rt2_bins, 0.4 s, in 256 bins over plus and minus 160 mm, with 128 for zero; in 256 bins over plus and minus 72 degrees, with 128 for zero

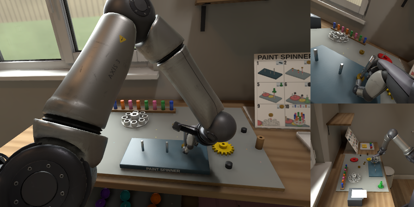R 289 -455 49, 25 37 -90, 85 -52 2, 7, tips 15 24 91, 15 52 92, 5 37 57, -8 35 50. Base. Camera -146 -245 435, 87 -25 -43, -30 -95 -6

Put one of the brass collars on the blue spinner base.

0 128 128 120 128 128 128 243 128 128 128 128 128 128 128 128 128 128 128 128 128 128 128
